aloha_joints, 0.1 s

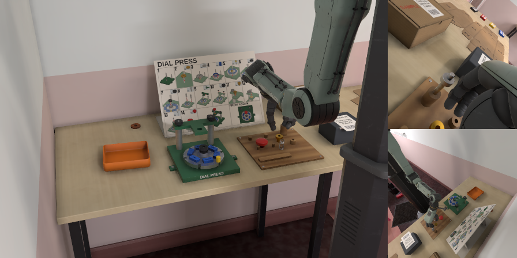R joints 14 3 89 -36 -87 85, 494 -220 859, 1 0 -100, -13 -99 0, 36, tips 20 29 148, 31 84 150, 8 84 149, -13 48 80. Torso joints 808. Base. Camera -532 768 1588, 76 -45 -47, -52 -85 -1
[0.241, 0.057, 1.552, -0.636, -1.519, 1.475, 0.31, 0.020, 0.029, 0.148, 0.031, 0.084, 0.150, 0.008, 0.084, 0.149, -0.013, 0.048, 0.080, 0.808, 0.000, 0.000, 0.000]

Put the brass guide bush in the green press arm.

[0.241, 0.064, 1.472, -0.639, -1.460, 1.519, 0.32, 0.020, 0.029, 0.148, 0.031, 0.084, 0.150, 0.008, 0.084, 0.149, -0.013, 0.048, 0.079, 0.808, 0.000, 0.000, 0.000]
